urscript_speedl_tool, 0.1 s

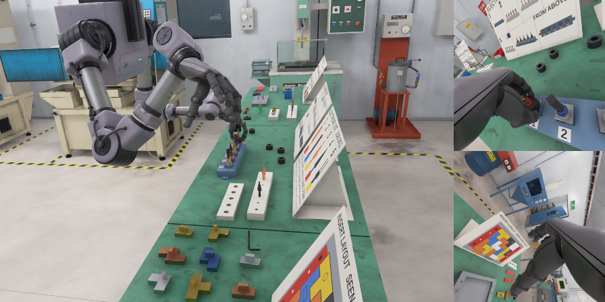R -46 222 727, -9 82 -57, 89 -19 -41, 96, tips 15 -12 123, 26 105 124, 5 106 125, -16 106 122, -40 102 103. L 20 602 1629, 0 100 -1, -88 0 -47, 29, tips 15 -26 124, 23 -70 126, 5 -69 125, -11 -40 65, -27 -38 59. Base. Camera 666, -2 38 93, 100 6 0

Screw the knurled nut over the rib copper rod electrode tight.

speedl(in_tool([0.000, 0.000, 0.000, 0.00, 0.00, 0.00]), a=5) # right
rq_move(0) # right
set_thumb([0.000, 0.000, 0.000]) # right
set_index([0.000, 0.000, 0.000]) # right
set_middle([0.000, 0.000, 0.000]) # right
set_ring([0.000, 0.000, 0.000]) # right
set_little([0.000, 0.000, 0.000]) # right
speedl(in_tool([0.000, 0.000, 0.000, 0.00, 0.00, 0.00]), a=5) # left
rq_move(221) # left
set_thumb([0.000, 0.000, 0.000]) # left
set_index([-0.002, 0.017, 0.001]) # left
set_middle([0.000, 0.020, -0.002]) # left
set_ring([0.000, 0.000, 0.000]) # left
set_little([0.000, 0.000, 0.000]) # left
set_base([0.000, 0.000, 0.00])
